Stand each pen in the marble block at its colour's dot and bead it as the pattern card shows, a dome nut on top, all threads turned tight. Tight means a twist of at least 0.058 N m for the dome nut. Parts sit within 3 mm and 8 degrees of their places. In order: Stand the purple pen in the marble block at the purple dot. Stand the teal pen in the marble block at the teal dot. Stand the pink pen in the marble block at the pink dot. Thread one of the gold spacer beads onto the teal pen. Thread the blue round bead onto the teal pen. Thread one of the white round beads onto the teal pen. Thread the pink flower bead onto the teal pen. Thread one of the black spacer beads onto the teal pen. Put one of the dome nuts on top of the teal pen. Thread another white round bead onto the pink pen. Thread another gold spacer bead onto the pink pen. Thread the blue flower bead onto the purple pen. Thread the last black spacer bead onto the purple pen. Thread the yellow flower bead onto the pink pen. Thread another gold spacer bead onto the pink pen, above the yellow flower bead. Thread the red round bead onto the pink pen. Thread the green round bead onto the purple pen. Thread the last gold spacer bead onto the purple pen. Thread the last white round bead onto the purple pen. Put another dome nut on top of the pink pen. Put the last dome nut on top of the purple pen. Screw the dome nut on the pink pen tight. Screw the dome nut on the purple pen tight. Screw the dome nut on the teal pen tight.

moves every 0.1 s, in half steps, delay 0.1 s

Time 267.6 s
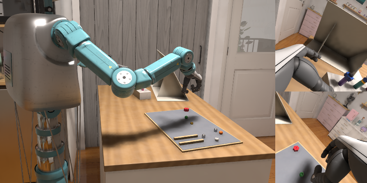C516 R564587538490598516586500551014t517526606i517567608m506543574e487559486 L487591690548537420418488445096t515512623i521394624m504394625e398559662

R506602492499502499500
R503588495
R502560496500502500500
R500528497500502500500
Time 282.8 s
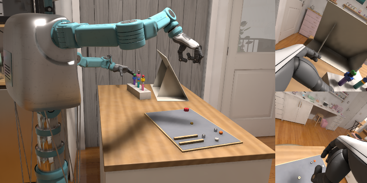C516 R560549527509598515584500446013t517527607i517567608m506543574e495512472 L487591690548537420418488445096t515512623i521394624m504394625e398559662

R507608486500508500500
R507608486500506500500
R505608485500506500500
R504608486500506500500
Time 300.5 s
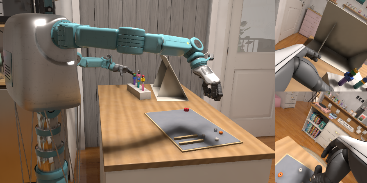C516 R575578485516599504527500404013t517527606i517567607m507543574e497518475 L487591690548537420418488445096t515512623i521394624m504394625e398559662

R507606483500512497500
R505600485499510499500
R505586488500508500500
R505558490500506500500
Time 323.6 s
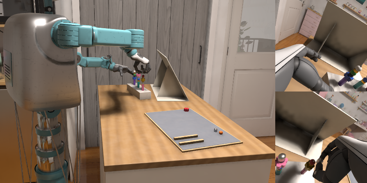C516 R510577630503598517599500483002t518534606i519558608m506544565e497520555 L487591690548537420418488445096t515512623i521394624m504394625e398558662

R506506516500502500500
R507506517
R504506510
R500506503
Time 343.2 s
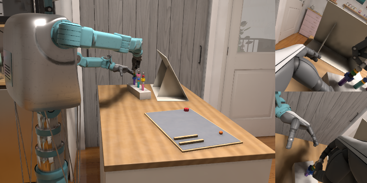C516 R497580669483598506535500594003t518533607i518558608m506545563e481526573 L487591690548537420418488445096t515512623i521394624m504394625e398559662

Rt500498500i500502500
Rt500497500i500502500
Rt500497500i500503500
Rt500495500i499506500m500499504
Rt499498500i499505499m500498507
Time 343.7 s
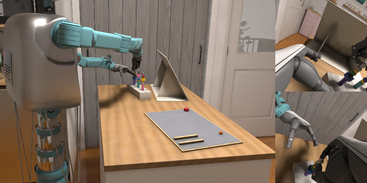C516 R498580668483598506535500594009t518529607i518562608m506544563e481526573 L487591690548537420418488445096t515512623i521394624m504394625e398559662

Rm500499509
hold
R500486500m500501504 L486500493
R500458500m500500502 L461500483
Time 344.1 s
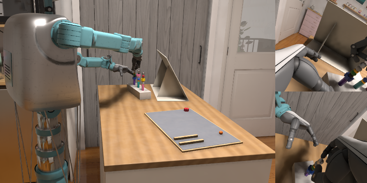C516 R498579669483598506535500594011t517528607i517566608m506543572e481526573 L487591689548537420418488445096t515512623i521394624m504394625e396560662

R500436500m500500502 L435502472
R497424500e512456495 L419500462
R498428489e522456483 L409500458
R499440469 L408500456
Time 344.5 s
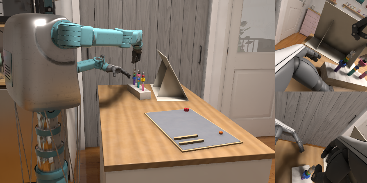C516 R497564668483598506535500594011t517528607i517566608m506543574e485518571 L471591682548538421418488444096t515512623i521394624m504394625e379576654

R498460443 L408498456
R495482416500500500500 L408500456
R493496399 L409500458
R492500392e559494392 L409500458
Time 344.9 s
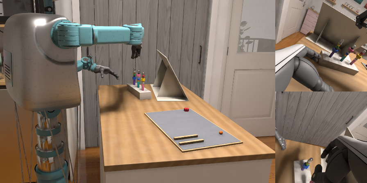C516 R497559652484599507535499594011t517528607i517566608m506543574e499515553 L451591672548538421418488444096t515512623i521394624m504394625e359583645

R492500392e546492395 L408500459
R492502395e534496400 L408500459
R492500395e526498400 L408500459
R492502395 L409502458
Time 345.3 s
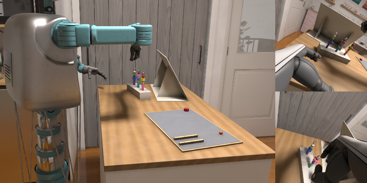C516 R495559629484599507535499594011t517528607i517566608m506543574e507514531 L432591663548537421418488444096t515512623i521394624m504394625e342585634

R495500403 L417502461
R495500419 L430500469
R496500447 L452500479
R499502477 L478500490
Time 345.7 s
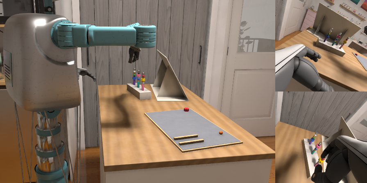C516 R494558612484599507535499594011t517528607i517566608m506543574e509514514 L417591656548537421418488444096t515512623i521394624m504394625e330583625

hold
L500502503
hold
Rt500499501i500501502m500500501
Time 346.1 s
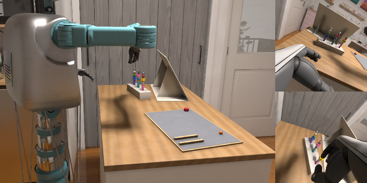C516 R494559611484598506535500594011t517528607i517566608m506543574e509515514 L416591656548537420418488445096t515512623i521394624m504394625e330582624

Rt501493509i499509511m499501510
Rt501479517i501523518m498515535
Rt501470516i504534514m499537547
Rt498471509i504527506m501558539
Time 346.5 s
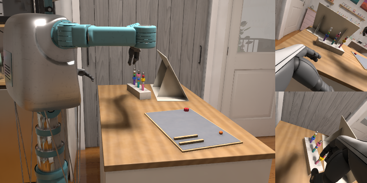C516 R494559611484598506535500594047t518510623i518589626m505555608e509515514 L416591656548537420418488445096t515512623i521394624m504394625e330582625

Rt498478501i506513500m502545518
Rt497489498i504506498m501527502
Rm500512499
hold
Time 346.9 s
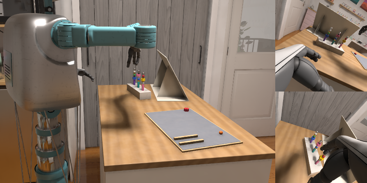C516 R494559611484598506535500594096t515489623i523602625m506602625e509515514 L416591656548537420418488445096t515512623i521394624m504394625e330582625

Rt500505501i501500500m500497500
R500498500t500511501i500495500m500489500
R500496500t500515501i500491500m500488500
Rt500512500i500493499m500488500
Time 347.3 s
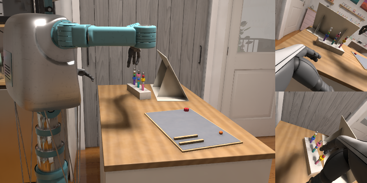C516 R494558611484598506535500594082t515499625i523596627m506595625e509514514 L416591656548537420418488445096t515512623i521394624m504394625e330582625

Rt500511500m500488500
Rt500512500i500494499m500488500
Rt500513500i500489500m500488500
Rt500511500i500488500m500488500
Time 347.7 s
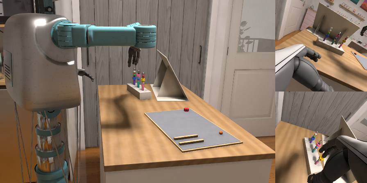C516 R494558611484598506535500594056t515513625i523587626m506581625e509514514 L416591656548537420418488445096t515512623i521394624m504394625e330582625

R500498500t500510500i500489500m500488500 L500498500
R500492500t500509500i500489500m500488500e499500499 L500492500e496490504
R499480499t500509500i500488500m500495500e497500500 L500482500e490478506
R499470499t500503500i500489500m500495500e494494500 L500472500e488464508
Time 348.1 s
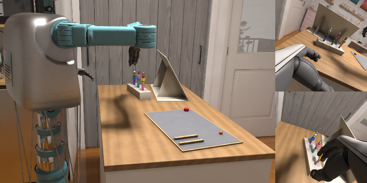C516 R494556611484598506535500594031t515524625i523572626m506567625e508514514 L416589656548537420418488445096t515512623i521394624m504394625e329580625

R500462500t500503500i500494500e493486501 L500462500e488456508
R500454500t500502499i500499499e493478501 L500452500e488452508
R500448500t500501500i500499500e493474501 L500448500e488452508
R500450500t500501500i500498500e494472502 L500448500e490452506
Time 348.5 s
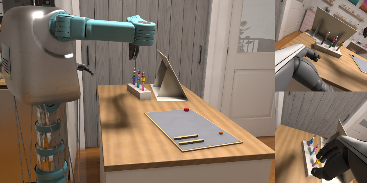C516 R494546611484598506535500594024t515527624i523567625m506565625e507510514 L416580656548537420418488445096t515512623i521394624m504394625e326570627

R500456500t500505499i500496500m500498499e493470501 L500454500e493454504
R500458500t501509498i500494499m500496499e493470501 L500458500e494454502
R500458500t500501500i500501500m501501500e493468501 L500460500e494454502
R500458500i500502500e494466500 L500458500e493454504
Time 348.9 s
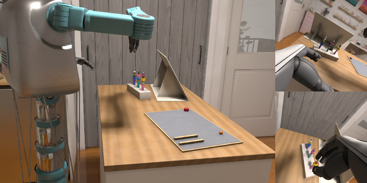C516 R494536611484598506535500594014t516533623i524562625m506563625e506503514 L416570656548537420418488445096t515512623i521394624m504394625e325560628

R500458500t499495501e496468501 L500456500e493454504
R500458500m500501500e496468501 L500460500e496456501
R500460500e496468501 L500460500e496456501
R500458500e496468501 L500458500e496456504
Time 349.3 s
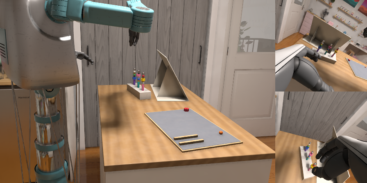C516 R494528611484598506535500594022t515528624i524565625m507565625e504496515 L416561656548537420418488445096t515512623i521394624m504394625e324551629

R500458500e494470502 L500458500e496456504
R500460500e494470502 L500460500e496456501
R501458501e494468502 L500458500e496454501
R500458500e494466502 L500456500e496452504
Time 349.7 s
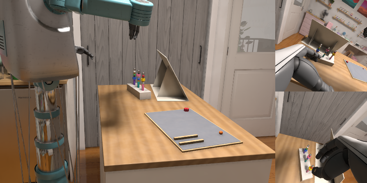C516 R494519611484598506535500594022t515528624i524565625m507565625e503489515 L416552656548537420418488445096t515512623i521394624m504394625e323541630

R500458500e494468502 L500456500e496452504
R500458500e496470504 L500458500e496452504
R500462500e494474502 L500462500e496454504
R500470500e494478502 L500470500e496456501
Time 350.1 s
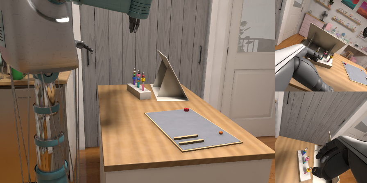C516 R494510611484598506535500594022t515528624i524565625m507565625e502483516 L416543656548537420418488445096t515512623i521394624m504394625e322531631

R500482500e494490502 L500480500e496470501
R500492500e496502504 Le497486503
hold
hold
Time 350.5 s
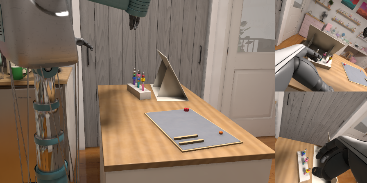C516 R494507611484598506535500594022t515528624i524565625m507565625e501482516 L416541656548537420418488445096t515512623i521394624m504394625e322527631

hold
hold
B500501503
B502506512
B505512525
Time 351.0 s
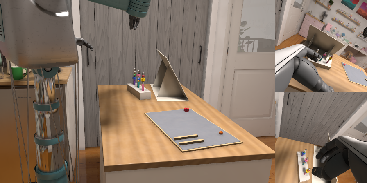C516 R494507612484598506534500594022t515528624i524565625m507565625e502482519 L416540656549537421418488444096t515512623i521394624m504394625e320527631

B508518538
B509524550
B511529559
B512532566
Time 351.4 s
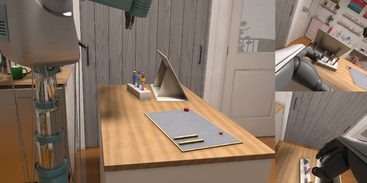C516 R483507635483598504521500598022t515528624i524565625m507565625e503482546 L400540668558537428426488434096t515512623i521394624m504394625e307527631

B512534570
B513536573
B513536573
B512534570
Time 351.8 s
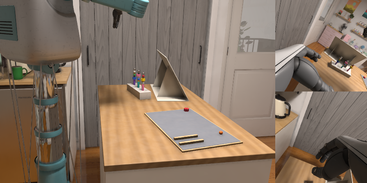C516 R458507669483598500500500600022t515528624i524565625m507565625e497482588 L370540684573537442442488419096t515512623i521394624m504394625e287527626

B511531564
B510527557
B509522548
B507517536
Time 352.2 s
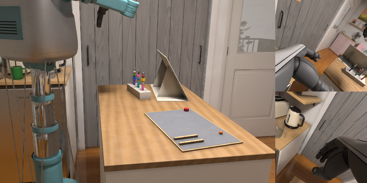C516 R431507694483598496481500598022t515528624i524565625m507565625e485482620 L341540692583537457459488410096t515512623i521394624m504394625e272527620

B505511523
B502505511
hold
hold
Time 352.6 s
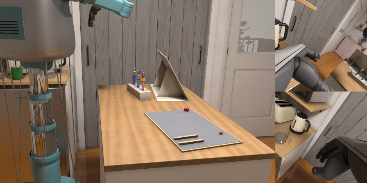C516 R421507701483599495475500597022t515528624i524565625m507565625e482482627 L332541693585537462464488407096t515512623i521394624m504394625e269527618

hold
hold
hold
hold
